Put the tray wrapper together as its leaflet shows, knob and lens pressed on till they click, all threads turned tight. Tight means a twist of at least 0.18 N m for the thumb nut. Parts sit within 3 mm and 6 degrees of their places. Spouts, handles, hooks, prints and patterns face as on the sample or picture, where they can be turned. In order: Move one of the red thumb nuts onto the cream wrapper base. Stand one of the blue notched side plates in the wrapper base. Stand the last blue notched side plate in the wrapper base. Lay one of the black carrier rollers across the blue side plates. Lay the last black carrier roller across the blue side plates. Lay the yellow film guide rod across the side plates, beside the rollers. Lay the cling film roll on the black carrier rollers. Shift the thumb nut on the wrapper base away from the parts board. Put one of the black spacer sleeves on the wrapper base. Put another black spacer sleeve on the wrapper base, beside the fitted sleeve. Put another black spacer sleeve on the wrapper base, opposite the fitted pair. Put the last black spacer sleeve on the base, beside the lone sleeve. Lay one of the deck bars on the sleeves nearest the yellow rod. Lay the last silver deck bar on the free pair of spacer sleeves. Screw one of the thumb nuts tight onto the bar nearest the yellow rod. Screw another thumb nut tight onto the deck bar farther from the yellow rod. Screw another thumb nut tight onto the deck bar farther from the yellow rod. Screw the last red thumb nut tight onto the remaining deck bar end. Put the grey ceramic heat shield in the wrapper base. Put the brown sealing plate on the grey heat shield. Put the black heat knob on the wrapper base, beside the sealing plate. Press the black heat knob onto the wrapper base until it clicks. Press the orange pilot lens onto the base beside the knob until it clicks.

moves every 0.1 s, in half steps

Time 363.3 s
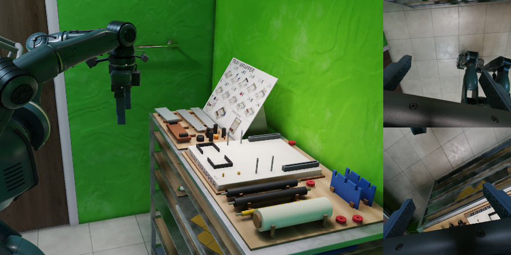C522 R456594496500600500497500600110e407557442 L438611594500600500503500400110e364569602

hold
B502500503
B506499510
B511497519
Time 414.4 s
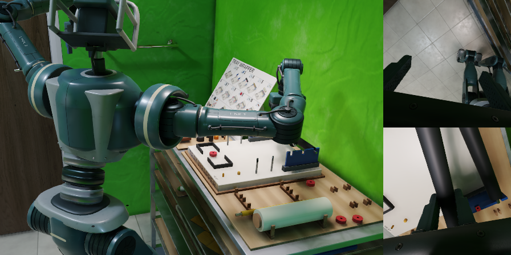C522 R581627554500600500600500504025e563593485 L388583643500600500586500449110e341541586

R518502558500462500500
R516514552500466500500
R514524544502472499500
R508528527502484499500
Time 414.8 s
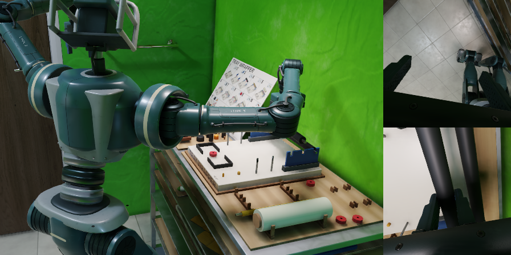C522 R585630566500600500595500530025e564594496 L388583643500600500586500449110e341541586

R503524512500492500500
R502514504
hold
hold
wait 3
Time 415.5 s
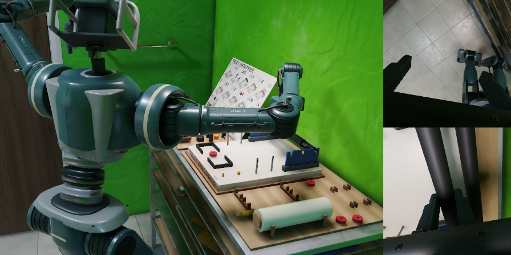C522 R585633567500600500595500532025e564595498 L388583643500600500586500449110e341541586

R500502500
R499506498
R499510498
R500510500
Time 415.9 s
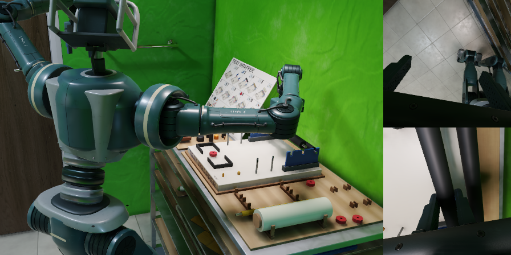C522 R585635567500600500595500532025e564595497 L388583643500600500586500449110e341541586

R500510500499502498500
R500510500
R500510500500500500500
R500510500
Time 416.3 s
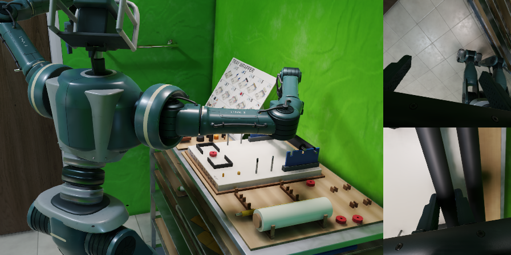C522 R585637567500600500595500531025e564596497 L388583643500600500586500449110e341541586

R500510500
R500512500
R500512500
R500510500
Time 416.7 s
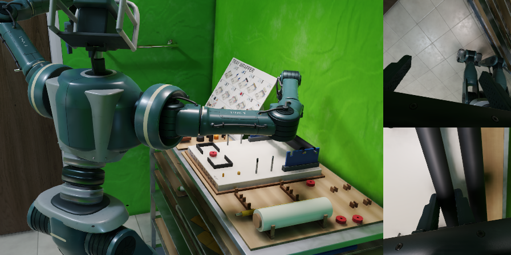C522 R585639567500600500595500531025e564597497 L388583643500600500586500449110e341541586

R500508500
R500508500
hold
hold
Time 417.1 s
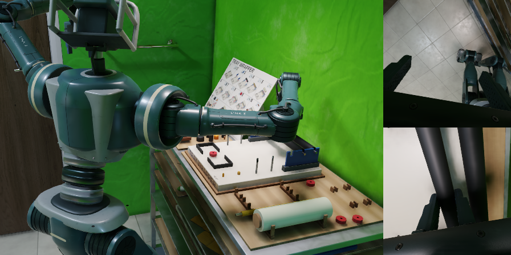C522 R585641567500600500595500531025e564597496 L388583643500600500586500449110e341541586

hold
R500500500500500500510
R500500500500500500508
hold
hold
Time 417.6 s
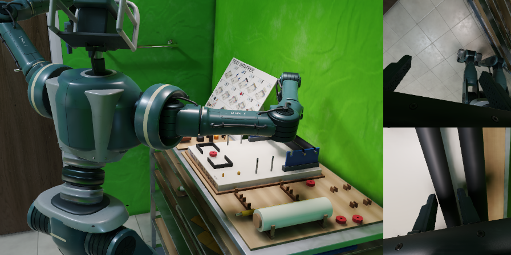C522 R585641567500600500595500531033e564597496 L387583643500600500586500449110e341541586

hold
hold
R500486500
R499468498
R497444493500504500500
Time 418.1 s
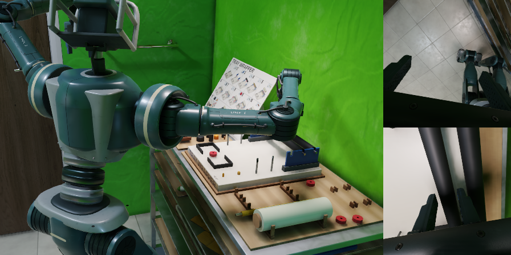C522 R585636567500600500595500531033e564596497 L388583643500600500586500449110e341541586

R496430482500510500500
R493450461500520500500
R488478442500530500511
R486496432500536500500
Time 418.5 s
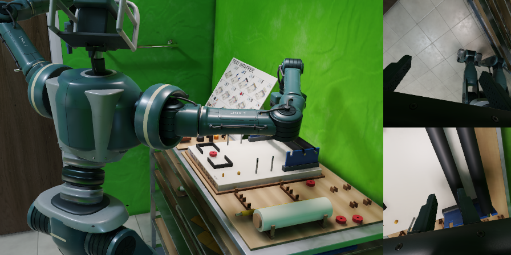C522 R583627557500600500599500514038e563594490 L388583643500600500586500449110e341541586

R483504431500538500500
R483508431500538500500
R484508432500536500500
R486508432498536501500
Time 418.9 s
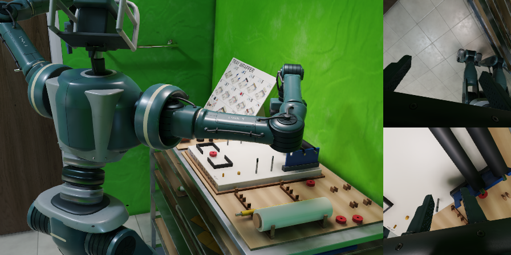C522 R580629544501600500599499489044e560594474 L387583643500600500586500449110e341541586

R484508432499536503500
R484508432501538502500
R486508432500538500500
R485508430498536501500
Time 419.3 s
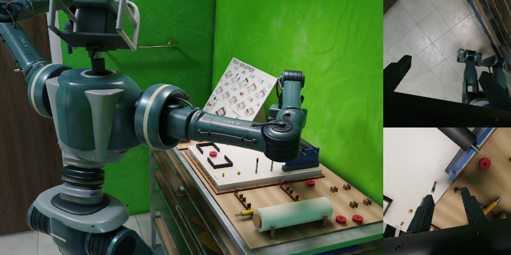C522 R576631527501600500591500458044e555594459 L387583643500600500586500449110e341541586

R484508432498536501500
R484508432500538500500e461498439
R486508432500538500500e458502442
R486508432500536500500
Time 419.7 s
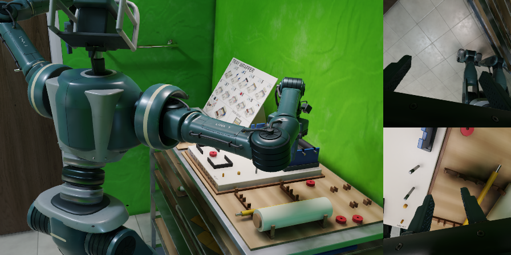C522 R573632514501600500578500437044e546593446 L387583643500600500586500449110e341541586

R484508432500536500500
R484508432500536500500
R486508432501536502500
R486508432501536502500e445506457
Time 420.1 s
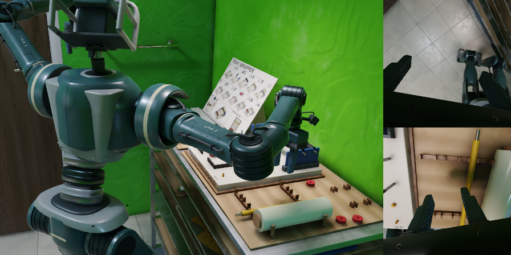C522 R569634497500600501555500416044e533592434 L387583643500600500586500449110e341541586

R485506434498536501500
R486506441498532501500
R488506450500526500500
R493504466500518500500
